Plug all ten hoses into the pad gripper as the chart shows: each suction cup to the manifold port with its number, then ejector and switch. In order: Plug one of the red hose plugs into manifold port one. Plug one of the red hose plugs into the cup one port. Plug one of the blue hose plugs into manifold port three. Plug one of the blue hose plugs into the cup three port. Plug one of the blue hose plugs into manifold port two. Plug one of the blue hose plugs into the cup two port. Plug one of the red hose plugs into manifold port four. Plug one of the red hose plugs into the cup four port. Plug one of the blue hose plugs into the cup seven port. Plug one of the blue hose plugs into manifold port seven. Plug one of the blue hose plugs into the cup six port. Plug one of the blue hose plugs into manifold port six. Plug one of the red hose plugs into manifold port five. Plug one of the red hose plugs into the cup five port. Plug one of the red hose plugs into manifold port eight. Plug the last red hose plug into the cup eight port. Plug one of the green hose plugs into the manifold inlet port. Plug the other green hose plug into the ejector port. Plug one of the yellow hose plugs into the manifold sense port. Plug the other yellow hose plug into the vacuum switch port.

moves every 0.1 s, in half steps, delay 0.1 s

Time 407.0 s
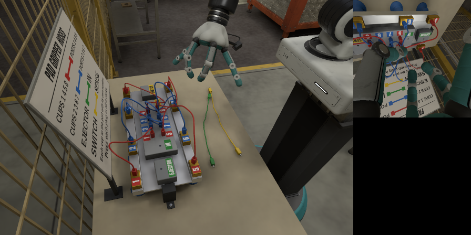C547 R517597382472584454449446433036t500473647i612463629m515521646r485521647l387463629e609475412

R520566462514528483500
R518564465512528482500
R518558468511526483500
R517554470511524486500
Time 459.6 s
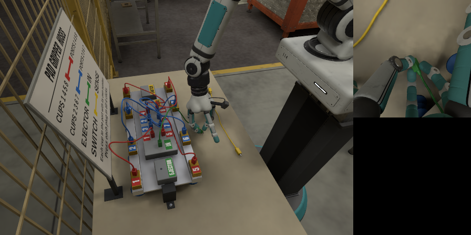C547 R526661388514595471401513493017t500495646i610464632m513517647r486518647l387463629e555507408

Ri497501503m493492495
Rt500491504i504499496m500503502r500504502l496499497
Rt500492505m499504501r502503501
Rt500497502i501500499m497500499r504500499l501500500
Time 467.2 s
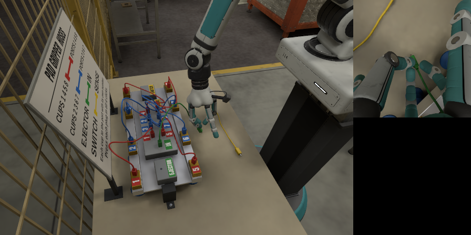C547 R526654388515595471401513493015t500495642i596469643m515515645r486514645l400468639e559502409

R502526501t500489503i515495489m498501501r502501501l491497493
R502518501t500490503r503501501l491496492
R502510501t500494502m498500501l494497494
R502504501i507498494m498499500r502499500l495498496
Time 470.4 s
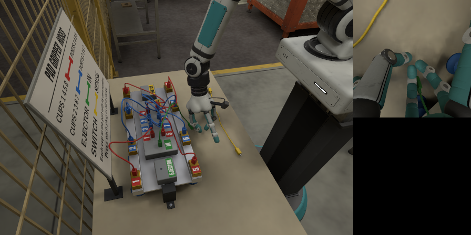C547 R526661388514595471401513493012t500486647i612464630m509511647r492511646l395466636e555507408

Rm500500499l496499497
Rm500499500l496499496
R502496501l497499497
R502494501
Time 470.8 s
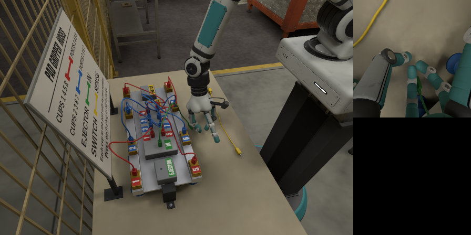C547 R526661388514595471401513493013t500485647i613464629m509512646r492512646l390464632e555507408

R502488501
R502478501
R502466501
R503454503
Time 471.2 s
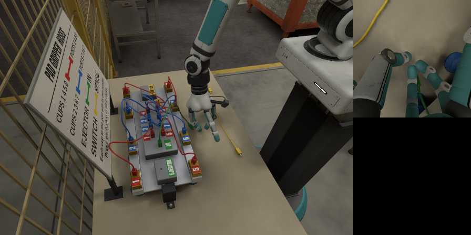C547 R526658388514595471401513493013t500485647i613463629m509511647r492512646l387464629e556505408

R502450501
R502466501
R502486501
hold
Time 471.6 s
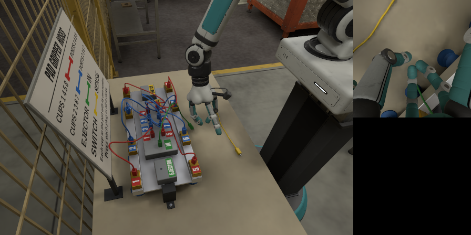C547 R526650388514595471401512493013t500485647i613463629m509511647r492512646l387464629e562499409

hold
R502502504500500503500t500499500m500501500r499501500
R501506506501498506500t500495500m502504500r497504500
R498510509503498513500t500492500m504507500r495506500
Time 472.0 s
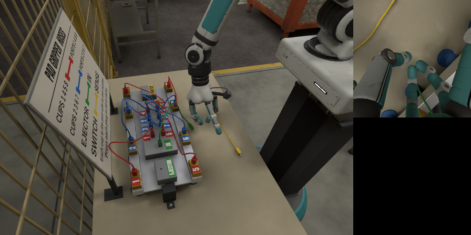C547 R526650388514595471401512493013t500485647i613463629m509511647r492512646l387464629e562499409

R496514512505498517500t500490500m506509500r494508500
R496518515505498519500m505507500
R496520515505498522500
R496518515505498522500
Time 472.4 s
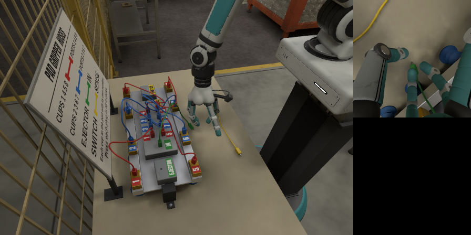C547 R525653390504596474400502491032t500475647i613463629m514519646r486519646l387464629e562499409

R497516513506498518500
R498512512504498514500
R498510509504498511500
R501506508504500508500
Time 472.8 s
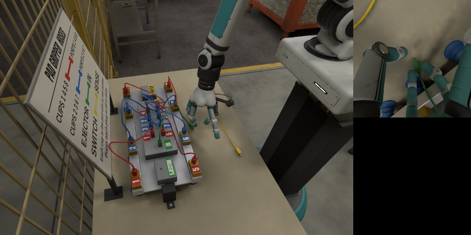C547 R523657392491597478401489489035t500474647i613463629m515521647r485521646l387464629e561500409

R501504506
R500500503500500503500
hold
hold
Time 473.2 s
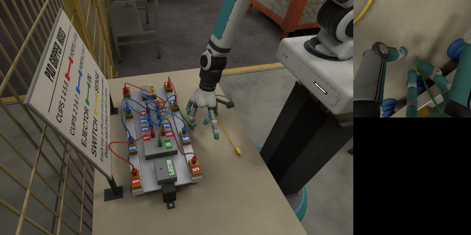C547 R523658394488597479402485489036t500474647i613463629m515521647r485521646l387464629e561500409

hold
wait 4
R496506499499502502500t500498500m501501500r499502500
R490512497497506503500
R487514497r499501500
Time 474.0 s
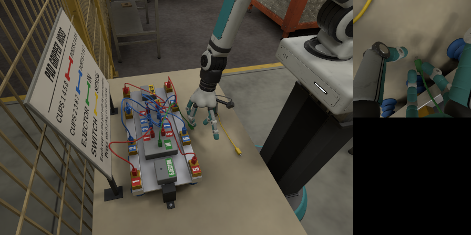C547 R522659393487597479402485489036t500474647i613463629m515521647r485521646l387464629e561501408

R488512498
R493508499
R496504499t500502500m499498500r501499500
R497500500t500506500m497496500r503496500
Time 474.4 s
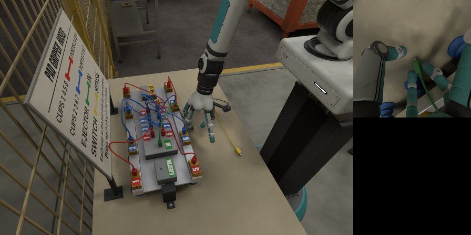C547 R520661393486597479402484492039t500472647i613463629m516522647r484522646l387464629e558503408

Rm497496500
R499498502t500506500m497496500r503496500
Rt500506500m497496500r503496500
Rt500506500m500500499r500501500
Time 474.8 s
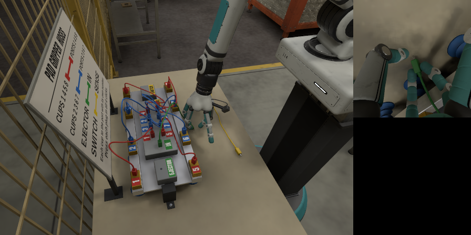C547 R519662392486597479402484492029t500478647i613463629m514518647r486519647l387464629e558504408

Rt500506500r500501500
Rt500506500
Rt500506499m500501500
Rt500506500
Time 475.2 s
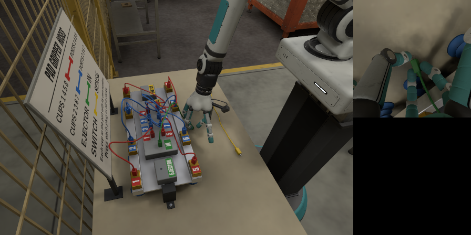C547 R519662392486597479402484492024t500486647i613463629m514518646r486519647l387464629e558504408

Rt500505500
Rt500505500m500501500
Rm499500500r501499499
Rt500503497i499500501m497498499r503496498l501500501
